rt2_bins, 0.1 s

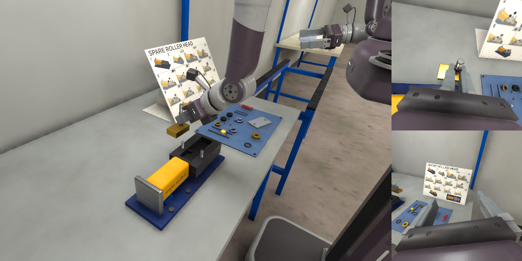R 325 -223 318, 94 26 -21, 31 -92 25, 94. L 512 308 122, 75 -6 -66, -9 -100 0, 14. Base. Camera 174 766 448, 45 -71 -54, -82 -56 6

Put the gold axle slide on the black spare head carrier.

0 128 128 128 128 128 128 0 109 128 129 128 128 130 255 128 128 128
